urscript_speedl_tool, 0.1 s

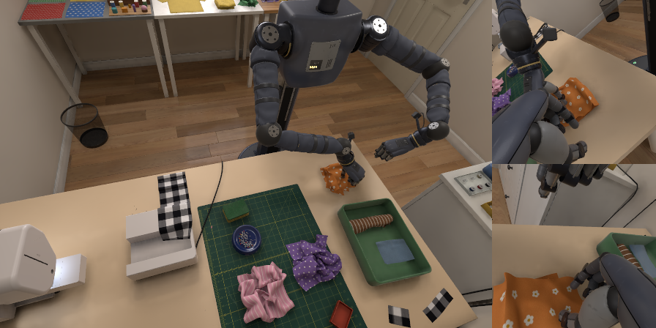R 540 898 592, 5 99 9, 86 0 -50, 20, tips 15 22 124, 16 71 126, 7 44 74, -10 40 66, -21 39 60. L 664 805 660, -1 100 9, 100 0 8, 10, tips 15 -29 125, 15 -65 125, 6 -44 74, -10 -40 66, -22 -39 59. Base. Camera 1677, 6 81 58, 100 -8 0

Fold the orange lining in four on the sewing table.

speedl(in_tool([0.001, 0.007, 0.004, 0.00, 0.00, 0.00]), a=5) # right
rq_move(203) # right
set_thumb([0.000, 0.000, 0.000]) # right
set_index([0.000, 0.000, 0.000]) # right
set_middle([0.000, 0.000, 0.000]) # right
set_ring([0.000, 0.000, 0.000]) # right
set_little([0.000, 0.000, 0.000]) # right
speedl(in_tool([0.000, 0.000, 0.000, 0.00, 0.00, 0.00]), a=5) # left
rq_move(228) # left
set_thumb([0.000, 0.000, 0.000]) # left
set_index([0.000, 0.000, 0.000]) # left
set_middle([0.000, 0.000, 0.000]) # left
set_ring([0.000, 0.000, 0.000]) # left
set_little([0.000, 0.000, 0.000]) # left
set_base([0.000, 0.000, 0.00])
